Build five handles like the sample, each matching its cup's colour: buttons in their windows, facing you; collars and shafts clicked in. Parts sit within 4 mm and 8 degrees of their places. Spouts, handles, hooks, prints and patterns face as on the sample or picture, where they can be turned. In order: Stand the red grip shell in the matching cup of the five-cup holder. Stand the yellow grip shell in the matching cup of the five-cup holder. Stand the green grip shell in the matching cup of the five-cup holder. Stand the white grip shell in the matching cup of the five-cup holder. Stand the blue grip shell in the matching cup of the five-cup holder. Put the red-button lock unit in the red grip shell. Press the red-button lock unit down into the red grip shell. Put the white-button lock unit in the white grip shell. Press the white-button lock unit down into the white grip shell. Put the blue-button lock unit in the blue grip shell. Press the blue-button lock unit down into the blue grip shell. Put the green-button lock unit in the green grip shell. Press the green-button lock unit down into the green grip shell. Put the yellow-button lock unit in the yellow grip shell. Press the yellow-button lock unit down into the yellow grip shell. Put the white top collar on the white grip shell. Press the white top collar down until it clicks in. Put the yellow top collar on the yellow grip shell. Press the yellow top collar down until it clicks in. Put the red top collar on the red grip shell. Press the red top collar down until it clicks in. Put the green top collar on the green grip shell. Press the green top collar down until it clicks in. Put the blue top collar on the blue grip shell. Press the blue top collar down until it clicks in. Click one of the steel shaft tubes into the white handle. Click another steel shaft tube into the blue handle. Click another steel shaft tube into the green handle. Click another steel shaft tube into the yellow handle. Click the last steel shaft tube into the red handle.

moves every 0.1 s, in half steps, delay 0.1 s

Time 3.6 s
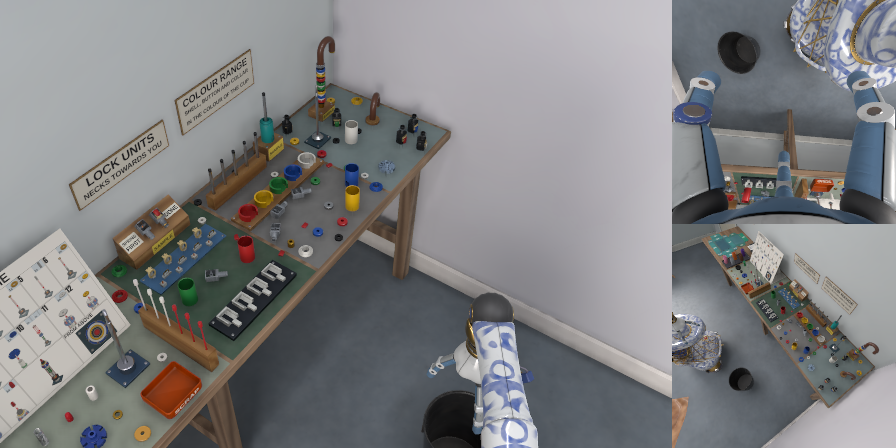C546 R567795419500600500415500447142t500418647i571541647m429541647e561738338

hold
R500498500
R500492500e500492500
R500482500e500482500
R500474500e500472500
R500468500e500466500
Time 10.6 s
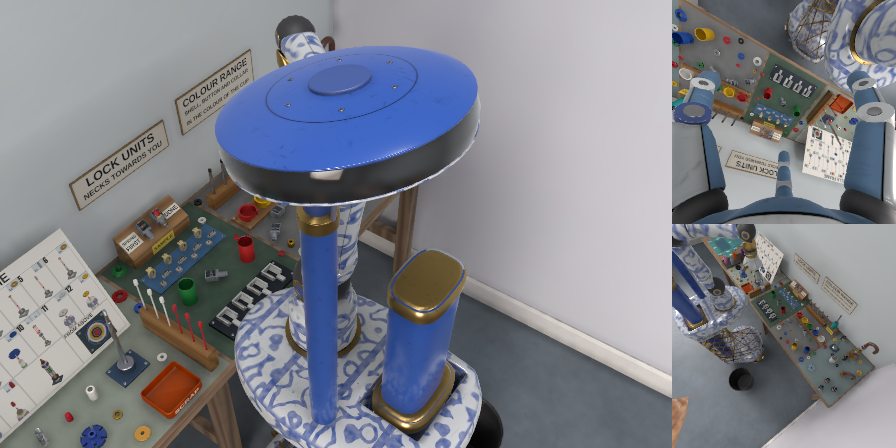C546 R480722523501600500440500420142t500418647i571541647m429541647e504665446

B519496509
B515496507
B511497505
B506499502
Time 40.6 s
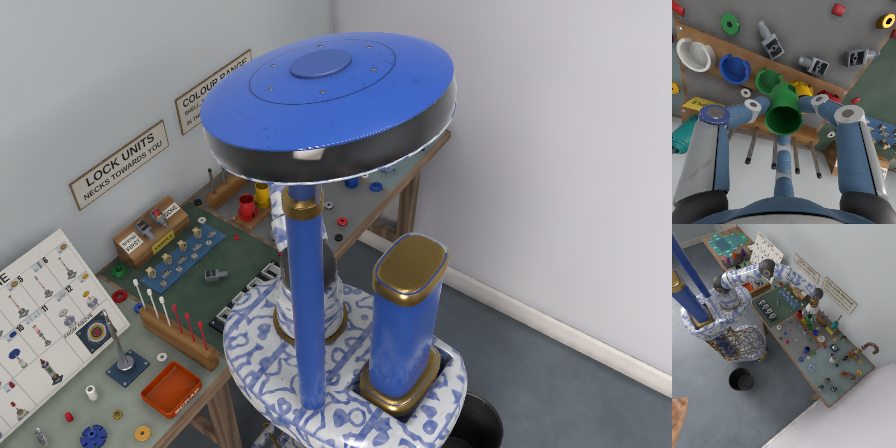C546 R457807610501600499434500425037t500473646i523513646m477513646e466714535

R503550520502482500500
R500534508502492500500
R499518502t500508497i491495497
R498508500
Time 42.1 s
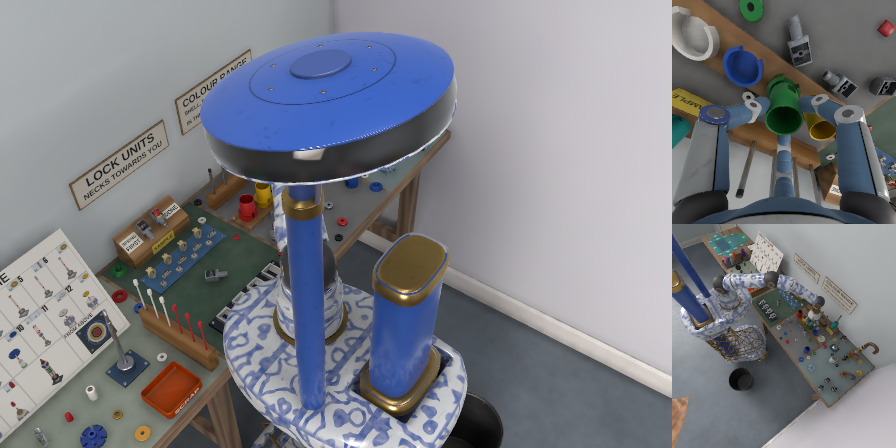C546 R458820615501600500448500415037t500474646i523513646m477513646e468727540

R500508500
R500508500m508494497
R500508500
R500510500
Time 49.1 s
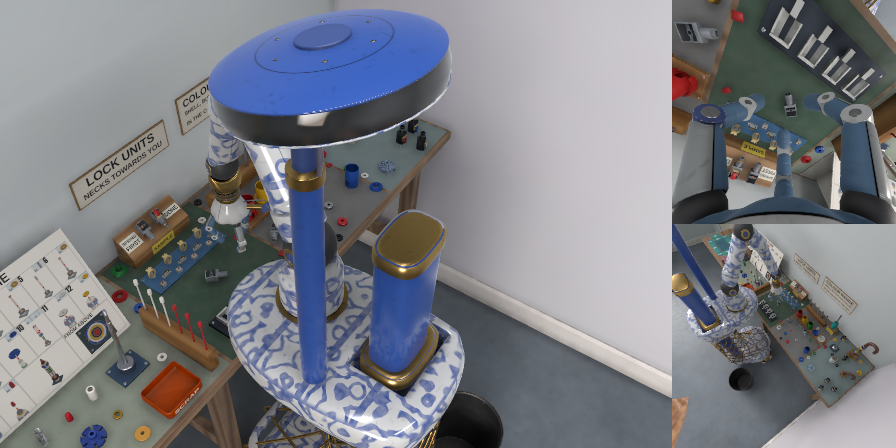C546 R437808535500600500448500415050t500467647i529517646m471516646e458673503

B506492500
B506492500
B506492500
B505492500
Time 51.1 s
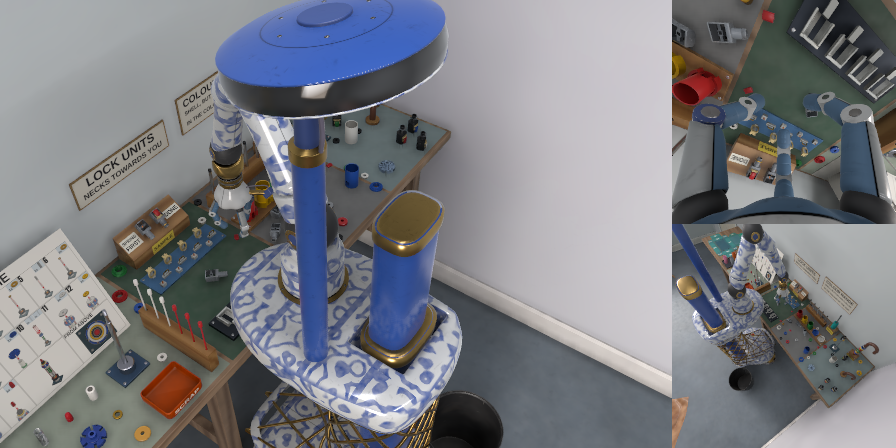C546 R437808546500600500448500415050t500467647i529517646m471516646e458673515

hold
B502498500
B502498500
B502497500
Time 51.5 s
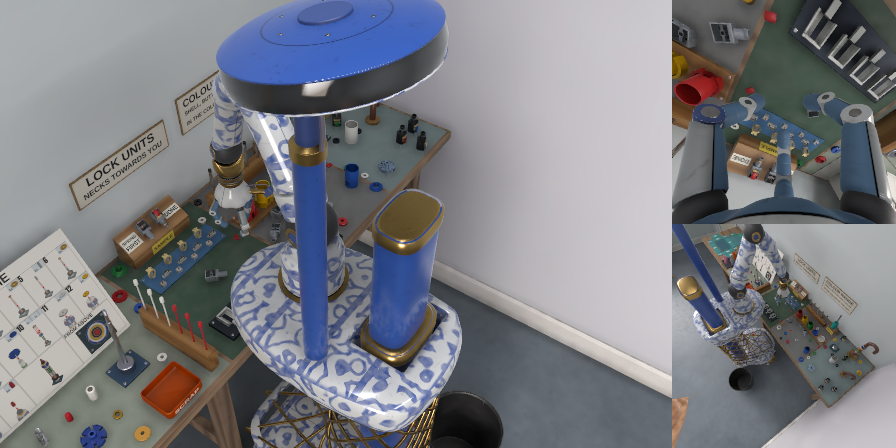C546 R437808548500600500448500415050t500467647i529517646m471516646e458673516

B502497500
B502497500
B502497500
B502497500
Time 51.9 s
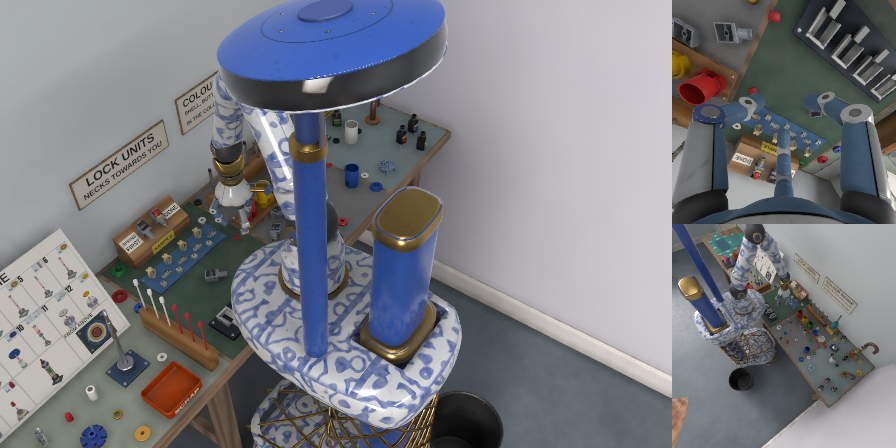C546 R437808549500600500448500415050t500467647i529517646m471516646e458673518

B502496500
B503496500
B503496500
B503496500
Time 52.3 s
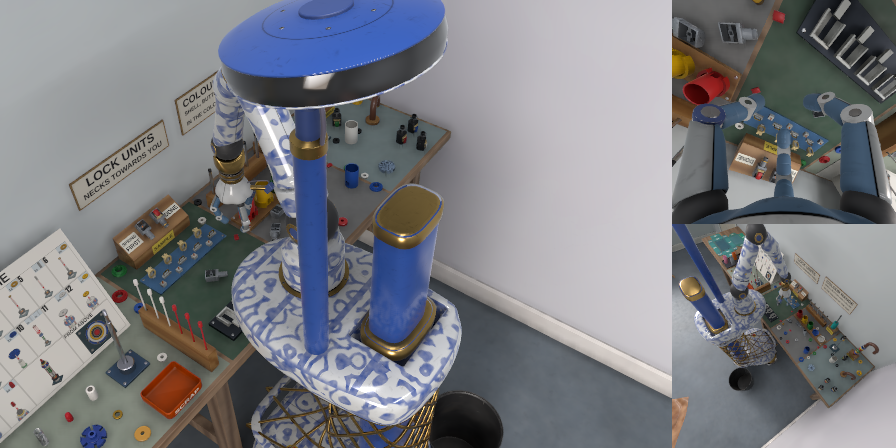C546 R437808551500600500448500415050t500467647i529517646m471516646e458673519

B503496500
B503496500
B503495500
B503495500
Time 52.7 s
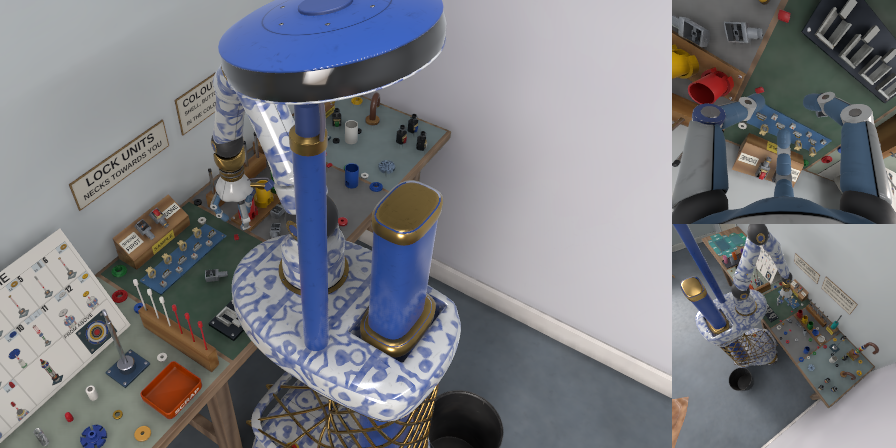C546 R437808553500600500448500415050t500467647i529517646m471516646e458673521

B503495500
B503496500
B503496500
B503496500
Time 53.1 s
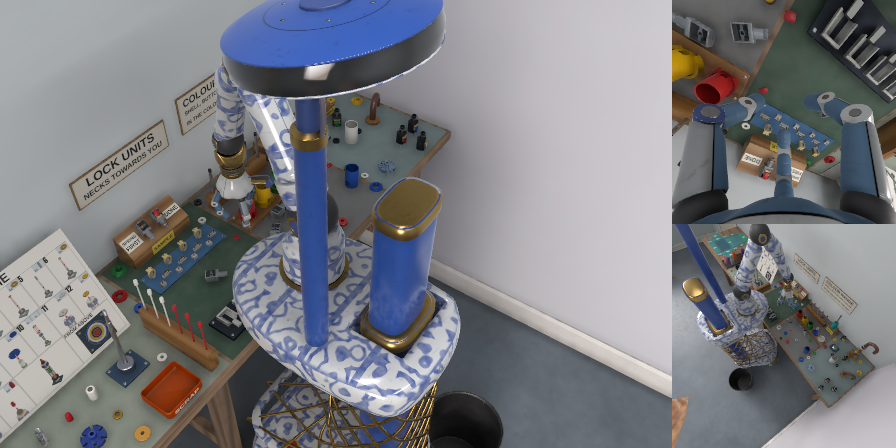C546 R437808556500600500448500415050t500467647i529517646m471516646e458673524

B503495500
B503495500
B502496500
B502496500
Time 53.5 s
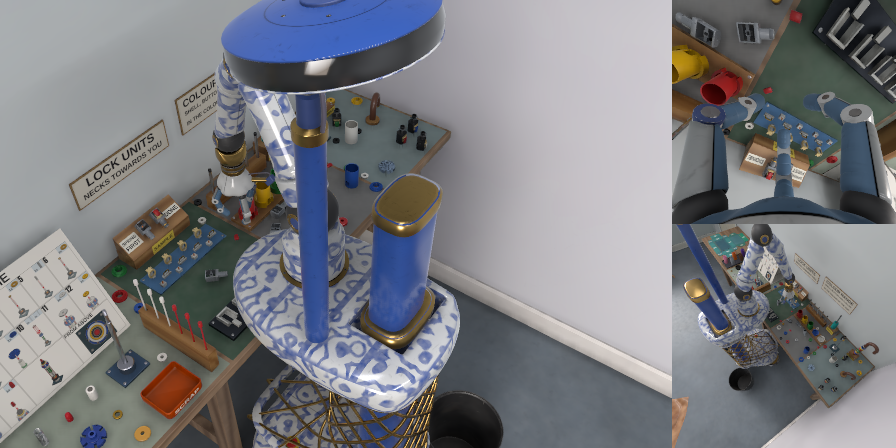C546 R437808558500600500448500415050t500467647i529517646m471516646e458673527

B503496500
B503496500
B503496500
B502496500
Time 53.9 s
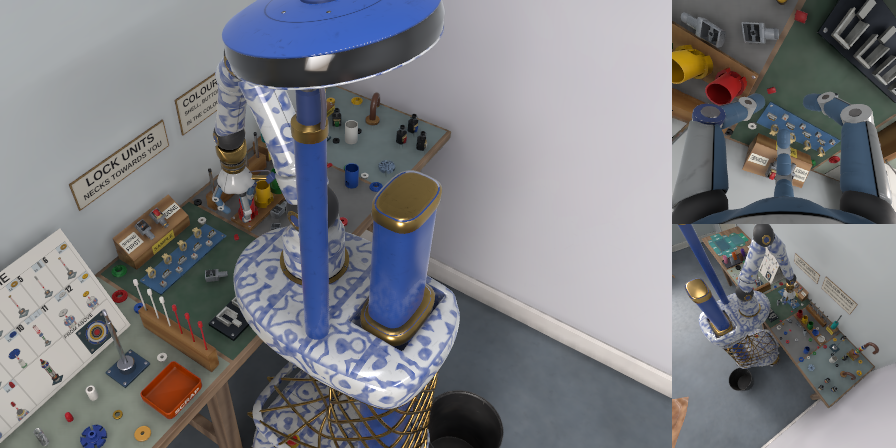C546 R437808560500600500448500415050t500467647i529517646m471516646e459673529

B502497500
B502497500
B502497500
B502497500
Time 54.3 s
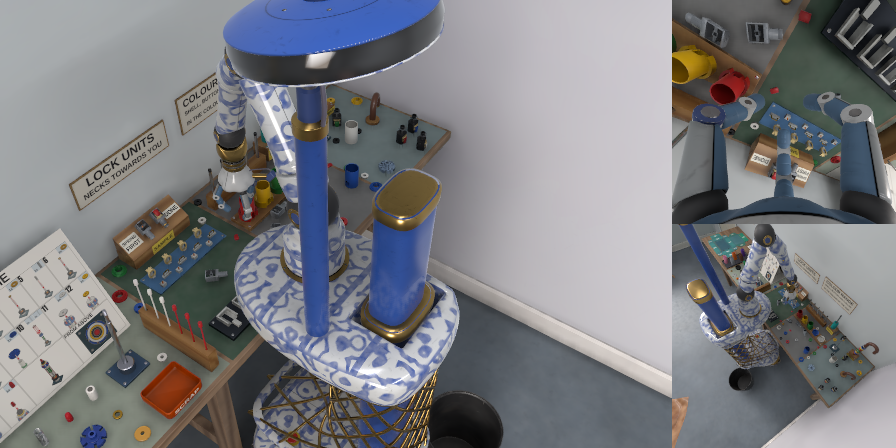C546 R438808562500600500448500415050t500467647i529517646m471516646e459673530

B502498500
B501498500
B501498500
hold
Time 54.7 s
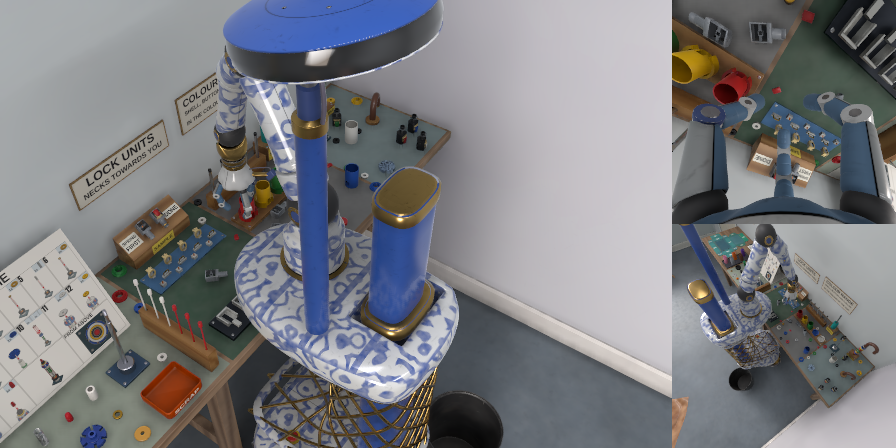C546 R438808563500600500448500415050t500467647i529517646m471516646e459673532

B501499500
B501499500
hold
B500499500
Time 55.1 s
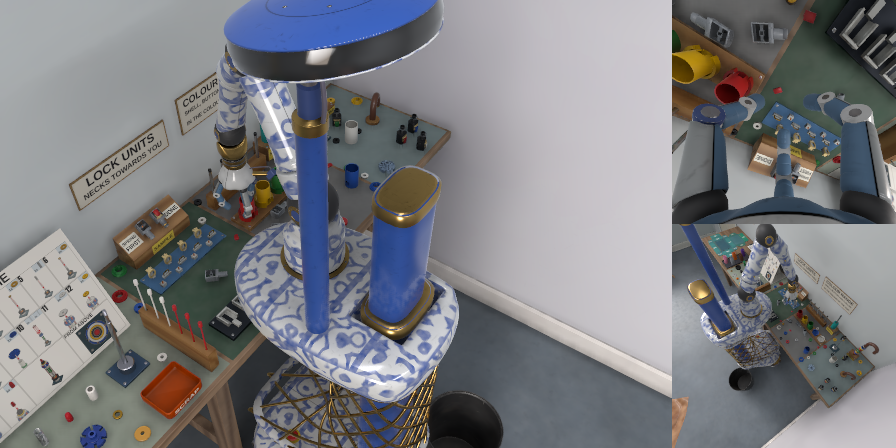C546 R438808564500600500448500415050t500467647i529517646m471516646e459673532

B501498500
B506491500
B514480500
B521468500
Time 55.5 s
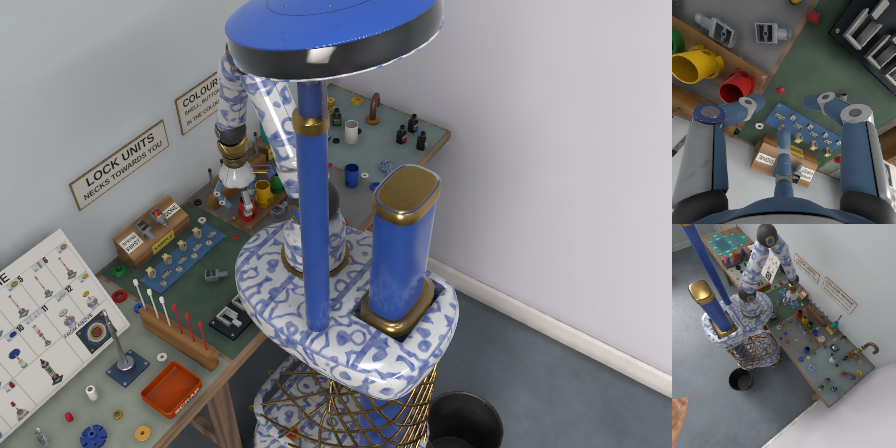C546 R438808566500600500448500415050t500467647i529517646m471516646e459673534

B527459500
B531453500
B532452500
B531454500
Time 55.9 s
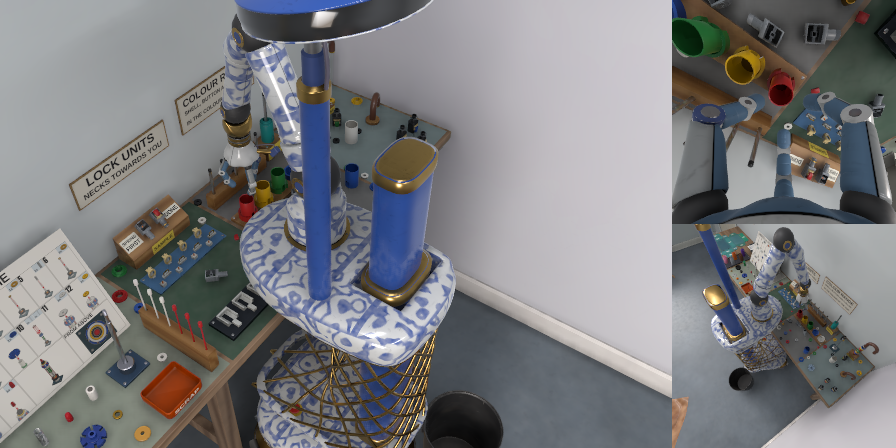C546 R439808592500600500448500415050t500467647i529517646m471516646e460673560

B527459500
B521468500
B514479500
B506490500
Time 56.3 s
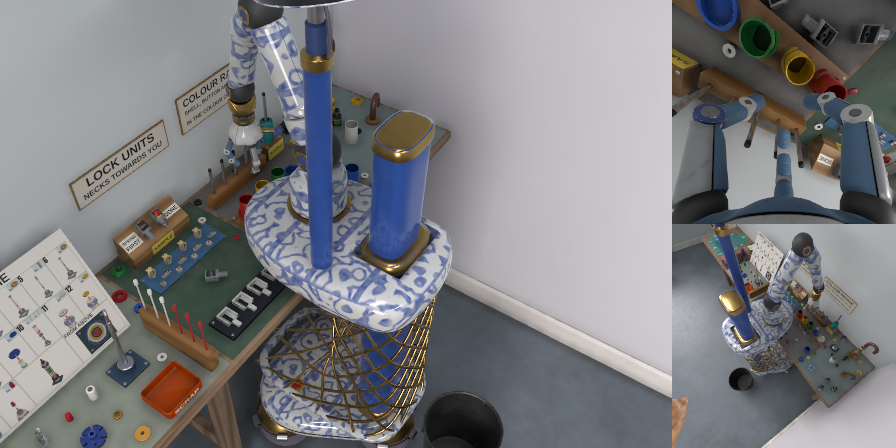C546 R439808609500600500448500415050t500467647i529517646m471516646e460673575

B500494500
B498488500
B497478500
B496468500
